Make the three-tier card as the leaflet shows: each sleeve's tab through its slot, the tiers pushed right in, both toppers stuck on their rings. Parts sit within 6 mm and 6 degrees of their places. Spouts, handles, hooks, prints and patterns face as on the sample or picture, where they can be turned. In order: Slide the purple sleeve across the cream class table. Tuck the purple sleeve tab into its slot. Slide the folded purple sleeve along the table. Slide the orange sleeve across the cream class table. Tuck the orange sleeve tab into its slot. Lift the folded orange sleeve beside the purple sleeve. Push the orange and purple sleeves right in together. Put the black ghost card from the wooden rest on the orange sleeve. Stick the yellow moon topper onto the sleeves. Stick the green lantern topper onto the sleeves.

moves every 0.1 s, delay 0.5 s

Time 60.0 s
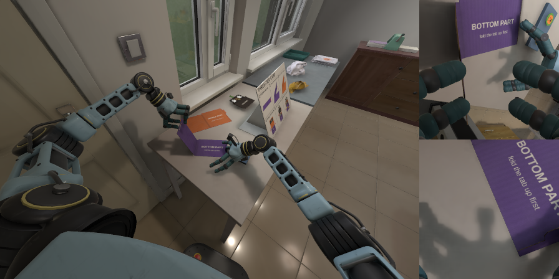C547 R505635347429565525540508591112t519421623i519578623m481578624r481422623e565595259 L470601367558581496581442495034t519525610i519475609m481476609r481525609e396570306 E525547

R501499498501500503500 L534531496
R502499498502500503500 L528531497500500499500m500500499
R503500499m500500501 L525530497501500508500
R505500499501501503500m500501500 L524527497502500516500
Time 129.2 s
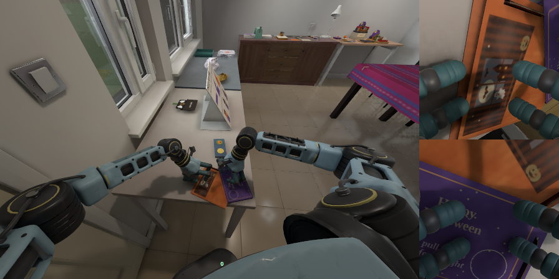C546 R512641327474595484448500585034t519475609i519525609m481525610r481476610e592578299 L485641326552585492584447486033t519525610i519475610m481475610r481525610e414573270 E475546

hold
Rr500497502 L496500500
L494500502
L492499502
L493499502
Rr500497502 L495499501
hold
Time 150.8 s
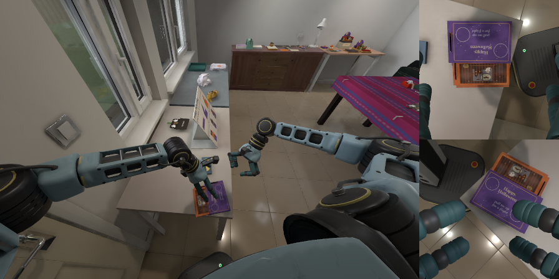C546 R519630327452578460435499576034t519475609i519525609m481525610r481475610e594569296 L488628316538592507517501401112t519566631i519434631m481434631r481566631e403558270 E475546

B497458500
B497454500
B497450500
B497447499
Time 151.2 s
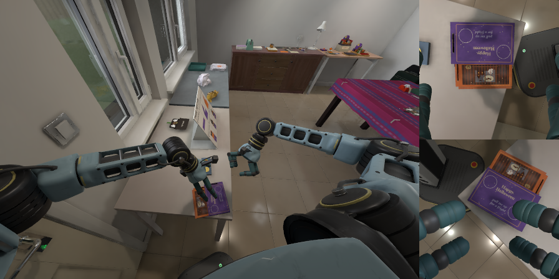C546 R523630326453579460435500576034t519475609i519525609m481525610r481475610e604568295 L492628316540592507517500401112t519566631i519434631m481434631r481566631e413558271 E475546

B497443499
B496441499
B496440499
B496440499
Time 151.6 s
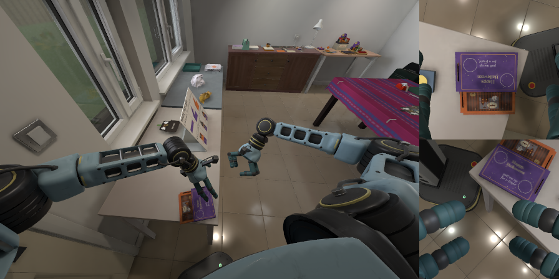C546 R522630327453578460435500576034t519475609i519525609m481525610r481475610e602568296 L491628316539592507517500401112t519566631i519434631m481434631r481566631e411558271 E475546

B497440500
B497441500
B497444499
B496447499
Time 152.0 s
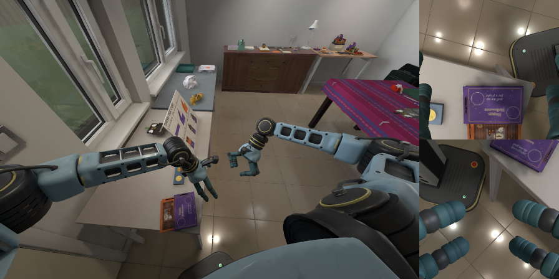C546 R522630326453578460435500576034t519475609i519525609m481525610r481475610e602568296 L491628316539592507517500401112t519566631i519434631m481434631r481566631e411558271 E475546

B497451499
B497455500
B498460500
B498466500
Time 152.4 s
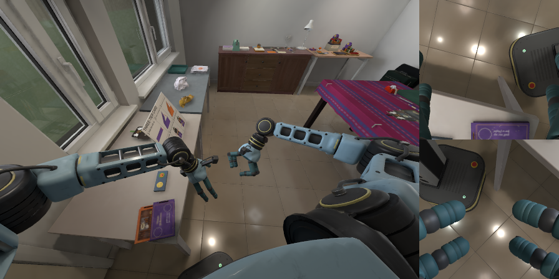C546 R521630326453578460435500576034t519475609i519525609m481525610r481475610e602568296 L490628316539592507517500401112t519566631i519434631m481434631r481566631e410558271 E475546

B498472499
B499479500
B499486500
B500493500
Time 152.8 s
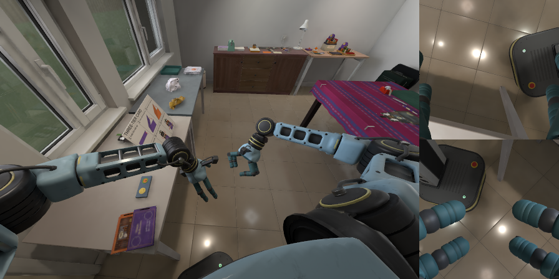C546 R521630326453578460435500576034t519475609i519525609m481525610r481475610e600568295 L490628316539592507517500401112t519566631i519434631m481434631r481566631e409558270 E475546

B503494499
B510488496
B520477492
B529466489
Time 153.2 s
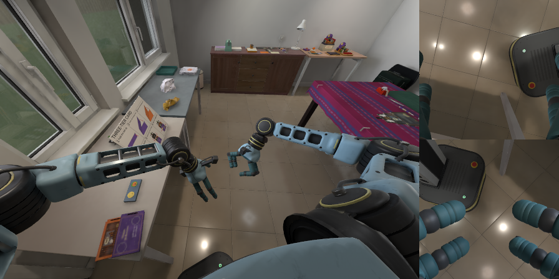C546 R521630326452578460435500576034t519475609i519525609m481525610r481475610e598568294 L490628316539592507517500401112t519566631i519434631m481434631r481566631e407558270 E475546

B535459487
B537456487
B536458487
B531463488
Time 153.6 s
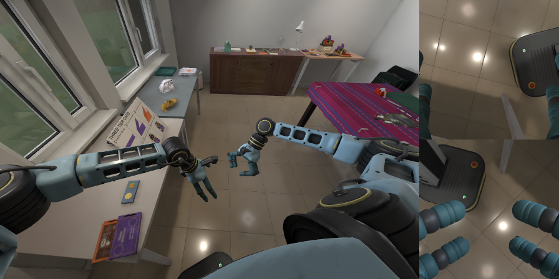C546 R522629327453579460435500576034t519475609i519525609m481525610r481475610e602569299 L491628317539592507517501401112t519566631i519434631m481434631r481566631e411559275 E475546

B524472491
B515483495
hold
B503500499
